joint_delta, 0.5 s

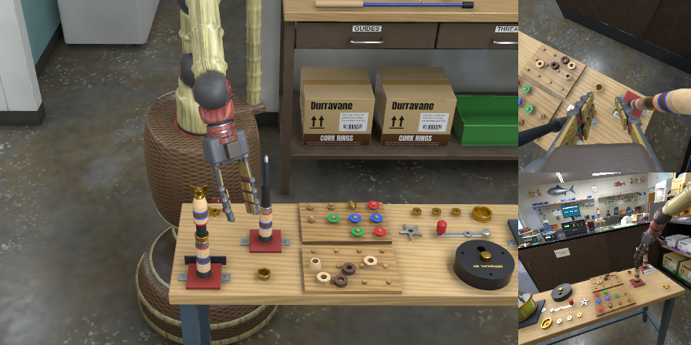R joints 12 -2 31 94 18 33 -36, 649 -84 167, 43 8 -90, 19 -98 0, 44. Torso joints 52. Base. Camera 1798 -462 1153, -76 28 -59, 34 94 0

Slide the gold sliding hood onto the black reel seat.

R469590540445551424441500 B500500500
